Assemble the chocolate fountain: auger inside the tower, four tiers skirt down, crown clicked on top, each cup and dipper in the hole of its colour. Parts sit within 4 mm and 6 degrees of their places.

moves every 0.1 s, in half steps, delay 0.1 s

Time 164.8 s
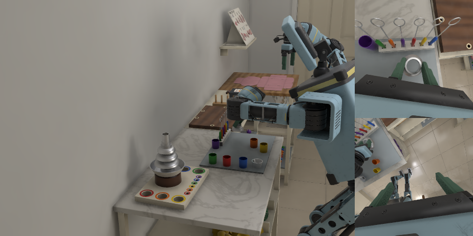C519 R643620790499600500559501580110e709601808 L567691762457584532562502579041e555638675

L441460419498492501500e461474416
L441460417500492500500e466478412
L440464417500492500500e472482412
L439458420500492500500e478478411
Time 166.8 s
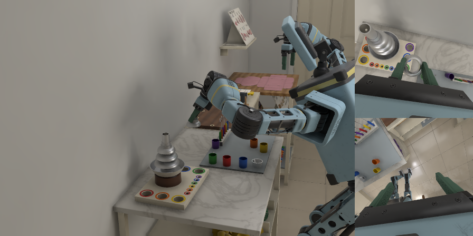C519 R643620790499600500559501580110e709602809 L504649675451585518537502593041e553625593

L424480426499492502500
L419486430498492501500
L419494436500492500500e499496502
L425498443501492502500e497494505
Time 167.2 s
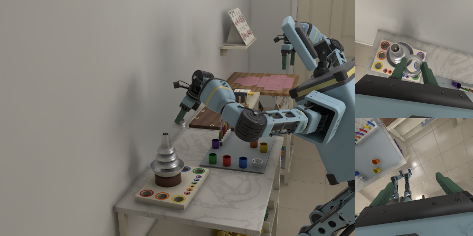C519 R644619790499600500559501580110e709601808 L487643656450586515531502595041e555626589

L443506456501494502500e499498502
L466514475
L485510490
L495504497500498500500
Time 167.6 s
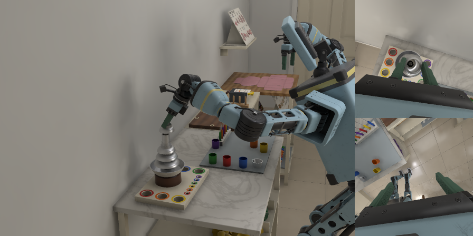C519 R643620790499600500559501580110e709601808 L474644646450585513527502596041e554625589

hold
hold
L501512502
L498524501
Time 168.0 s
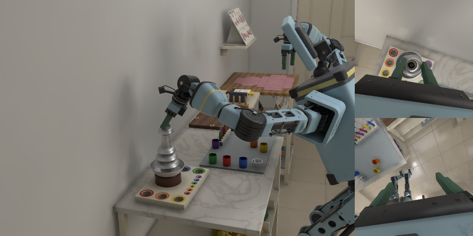C519 R643619790499600500559501580110e709601808 L474645646449585513527502596041e554625589

L498524499
L500516500
hold
hold
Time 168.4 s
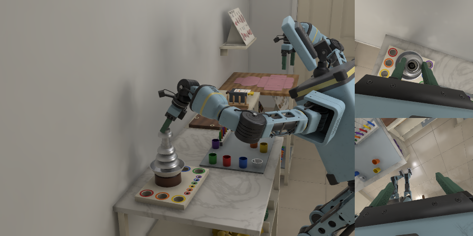C519 R643619790499600500559501580110e709601808 L473649646449585513527502596041e555627589

hold
L499500498
hold
L500504500
L500508500
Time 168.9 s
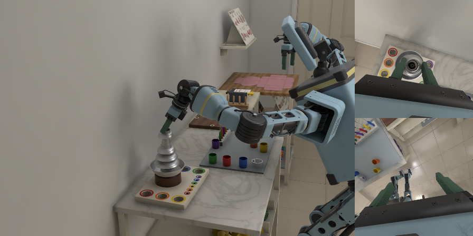C519 R643619790499600500559501580110e709601808 L473650646449585513527502596041e555627588

L500510500
L500512500
L500512500
L500510500
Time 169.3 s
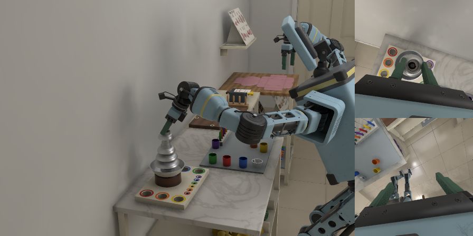C519 R643619790499600500559501580110e709601808 L473652646450585513527502596041e555628588

L500510500
L500512500
L500512500
L500512500
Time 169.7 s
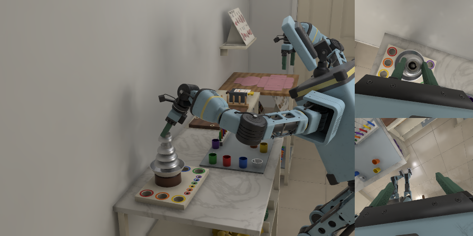C519 R643619790499600500559501580110e709601808 L473654646449585513527502596041e555629587

L500510500
L500510500
L499512498
L499512498
